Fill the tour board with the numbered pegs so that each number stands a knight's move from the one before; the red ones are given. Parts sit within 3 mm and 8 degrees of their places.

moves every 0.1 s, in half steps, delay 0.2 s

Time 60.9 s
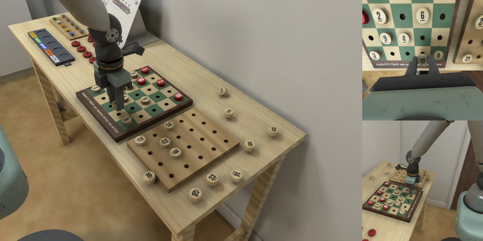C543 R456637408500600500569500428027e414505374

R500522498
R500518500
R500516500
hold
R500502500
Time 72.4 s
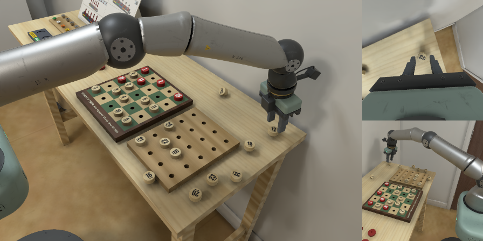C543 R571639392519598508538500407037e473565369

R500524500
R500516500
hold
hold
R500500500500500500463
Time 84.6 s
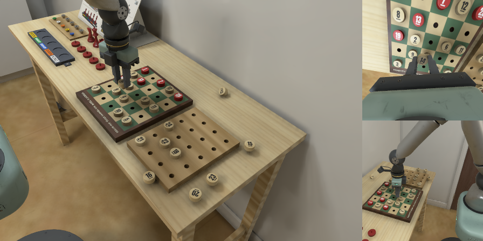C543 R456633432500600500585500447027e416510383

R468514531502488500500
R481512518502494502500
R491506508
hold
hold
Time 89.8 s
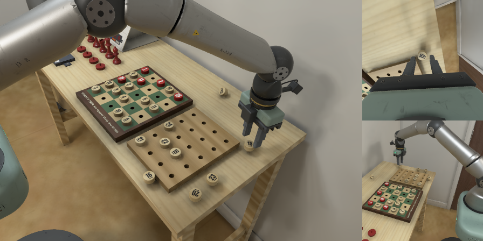C543 R550639378500600500544500410037e467548365

R500526502
R500530502
R500524500
R500514500
R500508500
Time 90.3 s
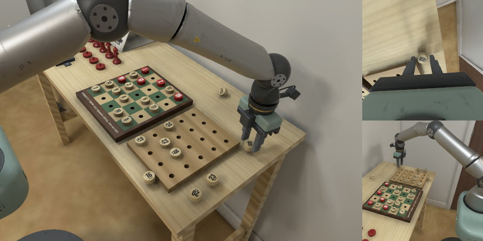C543 R550644378500600500544500410037e468550365

hold
hold
R500500500500500500463
hold
hold
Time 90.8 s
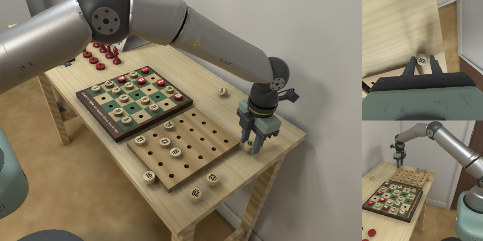C543 R550646378500600500544500410037e468551365

hold
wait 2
R498480500
R498460500
R494450501500502500500
R487454505500504500500
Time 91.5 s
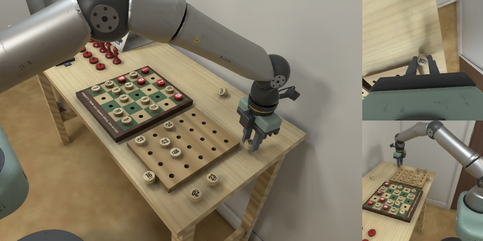C543 R550643378500600500544500410027e468550365

R468464513500506500500
R449474521500510500500
R428486527500516500500
R411496533500520500500
R405498536500522500500
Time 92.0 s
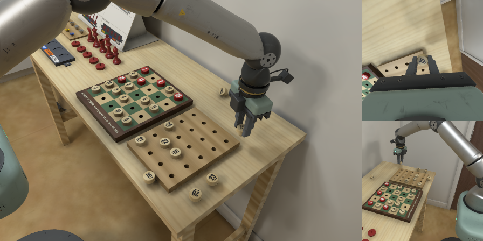C543 R541633381501600500538500407027e461539367

R405498536500522502500e439450531
R405500534498522502500e441456529
R403500537498522502500e441458521
R405500534500520500500e440460517
R405500534500520500500
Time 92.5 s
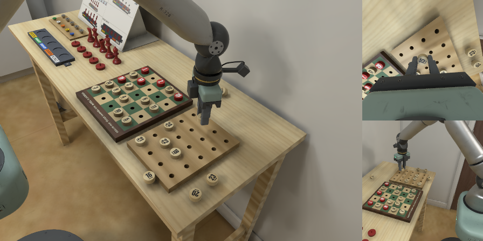C543 R515633392500600500517500402027e445523374

R405500536500522502500
R405500536500522502500
R405500536500520502500
R405500536500520500500
R405500536500522500500
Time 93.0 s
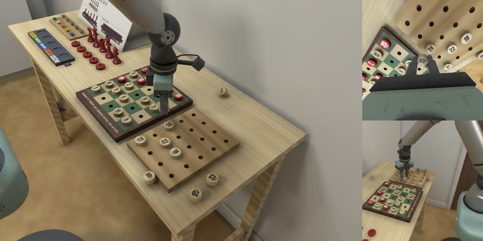C543 R489633402500600500497500400027e428513378

R405500534500522500500
R405502534500520502500
R407506536500520502500
R421512531498518500500
R436514524500514500500
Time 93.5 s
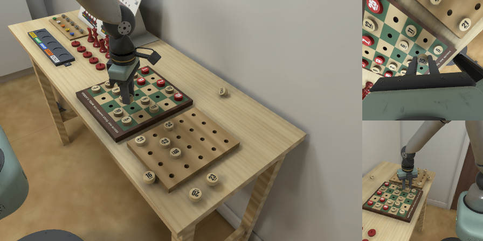C543 R462633412500600500477500403027e412507380

R456514515500510502500
R475510509500506500500
R489506504500502500500
hold
hold
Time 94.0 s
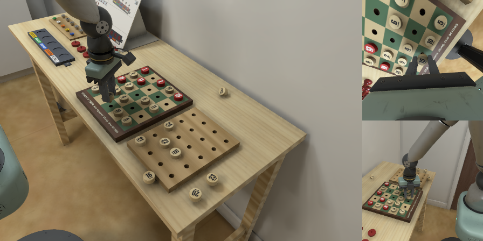C543 R449637417500600500467500406027e405506383

hold
R502516502500502500500
R504530501
R504530501500502500500
R500522500
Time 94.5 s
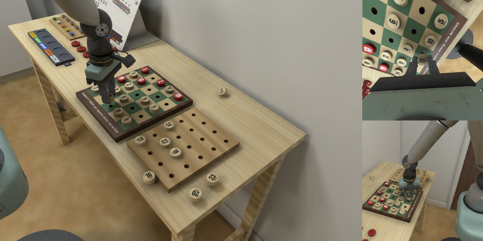C543 R449639417500600500466500406027e406507384

R500520500
R500518500
R500508500
hold
hold
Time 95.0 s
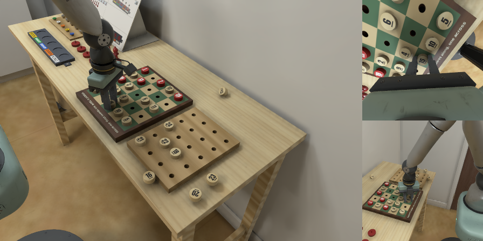C543 R449644417500600500465500406027e409510388

R500502500500500500510
hold
hold
hold
R500492500
R500476500
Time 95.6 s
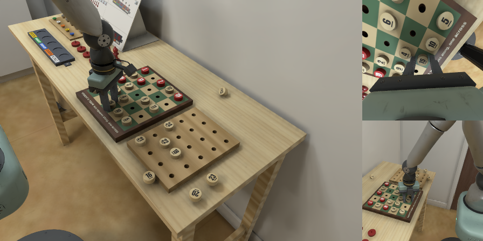C543 R449645417500600500465500406037e409510388

R502466498500498500500
R504466491500496500500
R510472480500490500500
R520480461500480500500
R532488440500470500500
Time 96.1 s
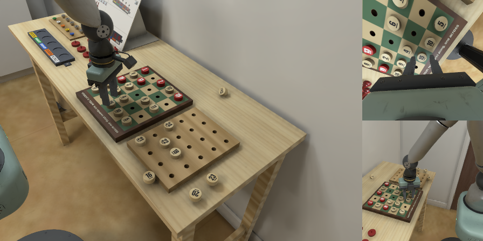C543 R450638416500600500468500405037e407507384

R541496422498462500500
R547498412500456500500
R549500410500454500500
R547500410500454500500
R547500410498454500500
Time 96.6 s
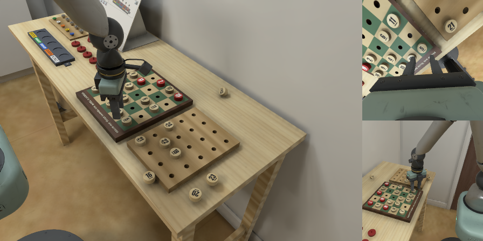C543 R460635396500600501501501400037e412504373

R548500408498454500500
R547500410500454500500
R547500410500454498500
R549500410500454498500
R544506419498458500500
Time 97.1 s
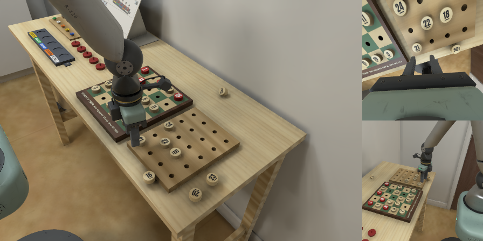C543 R473635371500600501544501410037e420503361

R537516431498464500500
R528518449500474500500
R517516466500484500500
R509510484500492498500
R503504495
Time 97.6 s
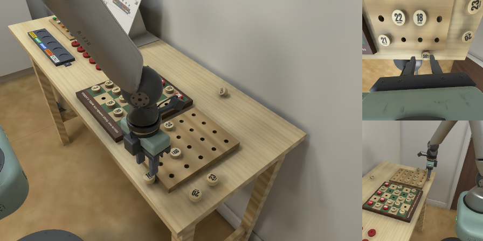C543 R483638352500600500571501429037e429506351

hold
hold
R500514500
R500526500
R500528500
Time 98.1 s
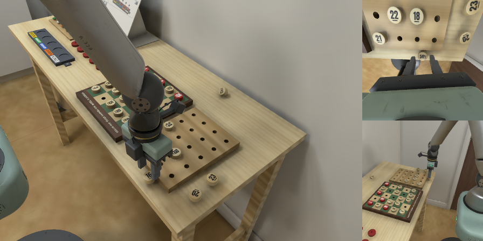C543 R484640350501600500572500431037e431507350

R500524500
R500516500
R500506500
hold
hold
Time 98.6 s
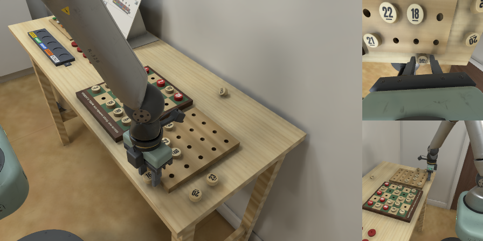C543 R484646350500600500572500431037e436510351

R500500500500500500463
hold
hold
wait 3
R500482500
R500462500
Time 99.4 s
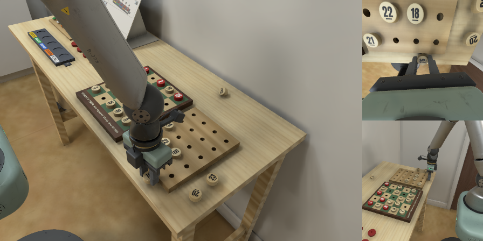C543 R484646350500600500572500431027e436510351

R497452507500504500500
R497454515500512500500
R493462536500528500500
R488474558500546502500
R485488583500564502500
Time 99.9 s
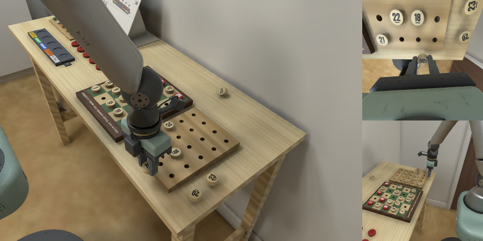C543 R483636352501600500569500428027e428506351

R480496600500578500500
R478500609500584500500
R478502609500584500500
R480504608500584500500
R480506607502584500500
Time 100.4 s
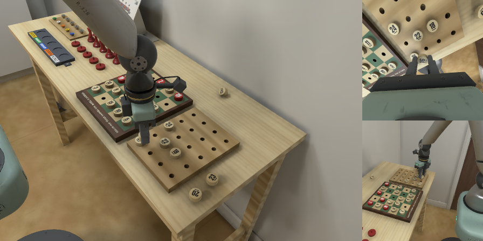C543 R479633375500600500513500401027e422505364

R482510592502574500500e481518565
R487514572502558500500
R490514551502540500500
R494510528500524500500
R498506511500510500500
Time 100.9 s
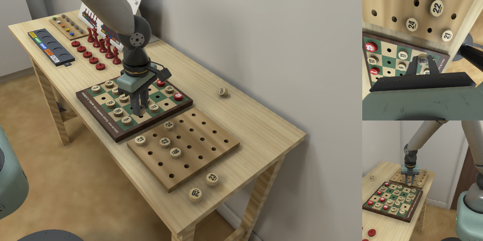C543 R474635402500600500445500417027e417509382

hold
hold
hold
R500514500500502500500
R502528500500504500500
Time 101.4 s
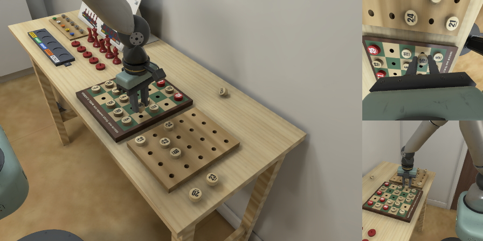C543 R473637406500600500436500423027e417511385

R502530500
R500524500
R500518500
R500516500
R500508500
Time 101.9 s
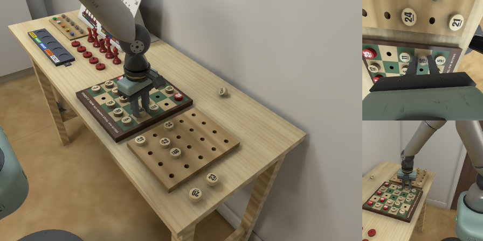C543 R474642406500600500435500424027e420513387

hold
hold
R500502500500500500510
hold
hold
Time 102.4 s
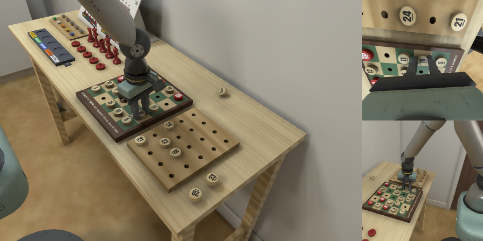C543 R474644406500600500435500424029e421514388

hold
R500490500
R500476500
R502466502
R509466504500496498500
R521468512501490496500
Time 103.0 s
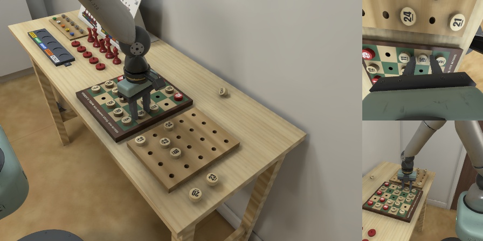C543 R473642406500600500435500424037e419513387

R539472522503482493500
R560480532504472489500
R578490543503464485500
R590498547502458481500
R592500548502458479500
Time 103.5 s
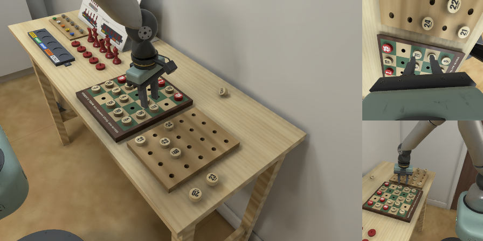C543 R482634410506600502446505416037e419512385

R590500550502458479500
R590500550500458480500
R592500548497458478500
R592500548497460476500
R590506550495460477500
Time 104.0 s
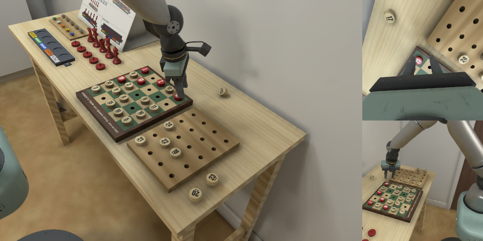C543 R507634424522597508485512402037e430520389

R592512550495460477500
R585518545495464477500
R569520539494470481500
R551520528495478485500
R532518518498486490500
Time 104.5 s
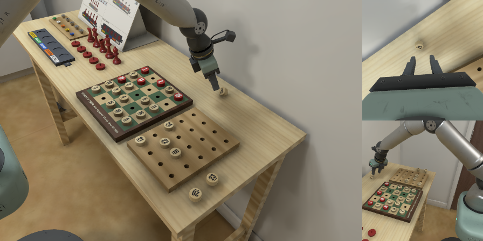C543 R533636437537592515525505403037e443534393

R516510509499492494500
R507504503
hold
hold
hold
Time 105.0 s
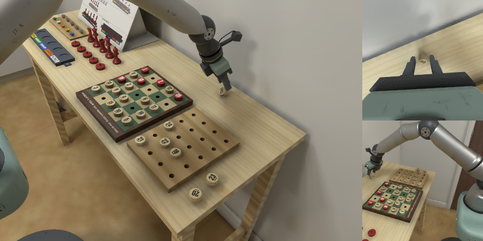C543 R541639441543589517537500407037e447541394

R498504500500492500500
R496510501500486500500
R496518501500490500500
R498524500
R498528502
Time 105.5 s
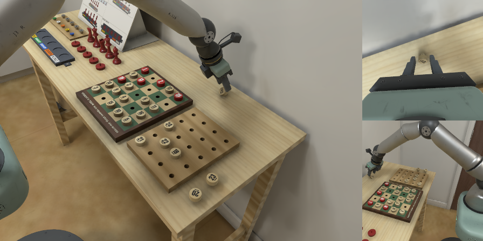C543 R540641441542589519543500409037e449541393

R500524500
R500516500
R500508500
hold
R500500500500500500463
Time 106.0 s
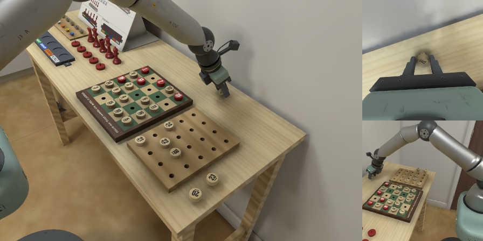C543 R540647441541589520543500410037e451544393

hold
hold
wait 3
R500484500
R500468500
R498456498501502504500
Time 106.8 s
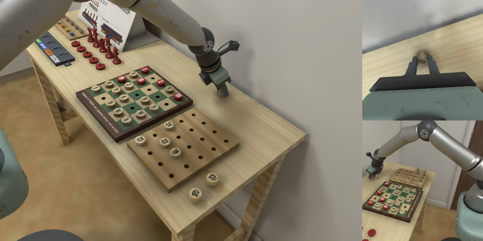C543 R540647441541589520543500410027e451544393

R495452497504506509500
R491454494506514519500
R483464489509524531500
R476480485511534545500
R472494481512542555500
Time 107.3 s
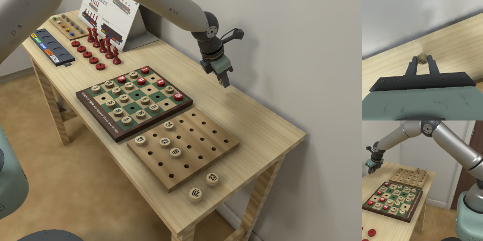C543 R539636441536591520538505408027e449538390

R469502480506544560500
R469502478503546561500
R469502478498546560500
R469504480494544559500
R472516483490538551500
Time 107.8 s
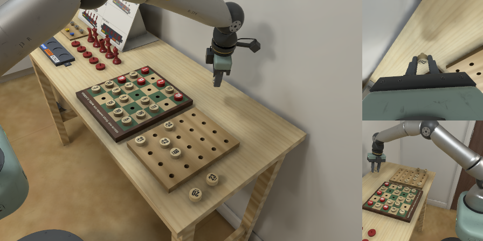C543 R531633436496598521492521402027e457546385

R479526486490530541500
R486526491494520528500
R491522494495512517500
R495530497498506509500
R500538500
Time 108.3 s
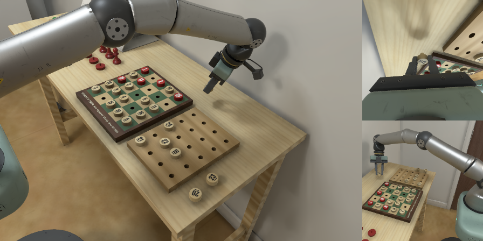C543 R525637431462590521456503410027e466563383

R500534500
R500522500
R500514500
hold
R500502500
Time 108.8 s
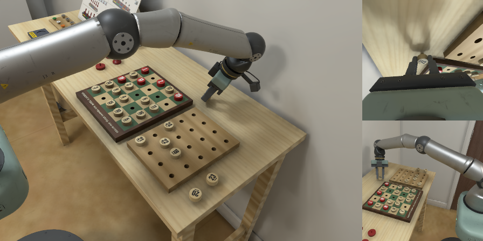C543 R524645431459589522453500411027e468569383

hold
hold
hold
R500500500500500500510
hold
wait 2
